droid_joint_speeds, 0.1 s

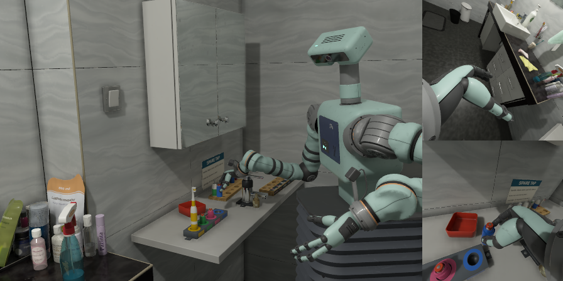R joints 1 31 -8 125 22 -104 139, 435 -357 875, 56 13 -82, 23 -97 1, 11, tips 13 23 104, 13 55 105, 6 38 53. L joints -58 56 49 132 97 -38 96, 295 457 1034, 64 -68 -37, -52 -73 45, 81, tips 13 10 103, 18 -89 104, 3 -89 105. Torso joints 275. Base. Camera 510 1225 1401, -3 -98 -19, -100 3 -3

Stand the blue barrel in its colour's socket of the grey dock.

[0.06, -0.07, -0.43, -0.34, -0.45, 0.34, 0.12, 1.00, 0.000, 0.000, 0.000, 0.000, 0.000, 0.000, 0.000, 0.000, 0.000, 0.00, 0.00, 0.01, 0.00, 0.01, 0.00, 0.00, 0.00, 0.000, 0.000, 0.000, 0.000, 0.000, 0.000, 0.000, 0.000, 0.000, -0.002, 0.000, 0.000, 0.00]
